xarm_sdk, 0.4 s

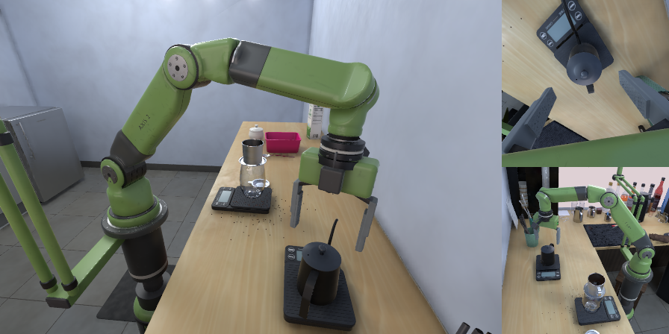R 468 -169 179, -4 -8 -100, 90 -44 0, 104. Camera 366 -510 459, -8 90 -43, 100 9 0
arm.set_servo_cartesian([468.3, -168.8, 178.7, 179.9, 5.2, 63.8])
arm.set_gripper_position(846)

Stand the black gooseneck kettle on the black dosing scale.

finish()
